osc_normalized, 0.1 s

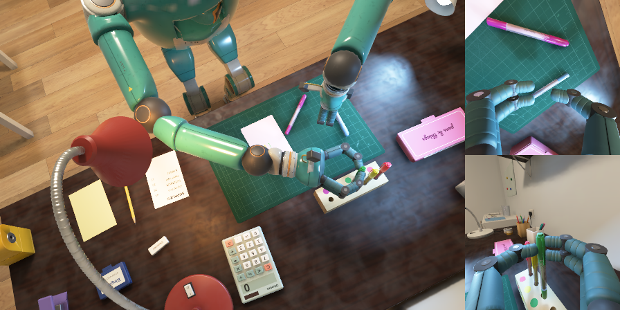R 782 145 919, 56 83 0, 83 -56 3, 6, tips 0 -14 129, 12 9 131, -12 10 131. L 564 203 813, -13 11 -99, -74 65 17, 22, tips 0 20 129, 12 -19 130, -12 -19 131. Base. Camera 889 -133 1619, -37 5 -93, 41 90 -11

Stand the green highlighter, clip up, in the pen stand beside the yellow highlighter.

[0.009, 0.008, -0.012, 0.003, 0.005, -0.004, 1.00, 0.000, 0.000, 0.000, 0.000, 0.000, 0.000, 0.000, 0.000, 0.000, -0.003, 0.032, -0.014, -0.038, -0.023, -0.254, 0.65, 0.000, 0.000, 0.000, 0.000, 0.000, 0.000, 0.000, 0.000, 0.000, 0.000, 0.000, 0.000]
